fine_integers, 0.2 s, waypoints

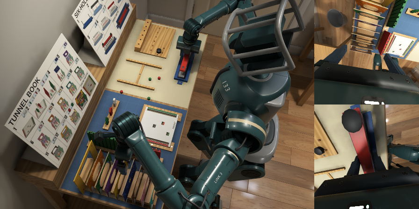R 305 -301 857, 0 1 -100, -100 2 0, 38. L 384 372 1084, -1 0 -100, 0 -100 0, 110. Base. Camera 223 770 2067, 11 -53 -84, -97 -26 4
30534,-30076,85676,-21995,22340,119,3788,38442,37202,108362,-31413,15,201,11000,0,0,0

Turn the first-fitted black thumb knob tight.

30553,-30324,89509,-22133,22191,110,3788,38459,37201,108343,-31414,16,200,11000,-8,-8,0
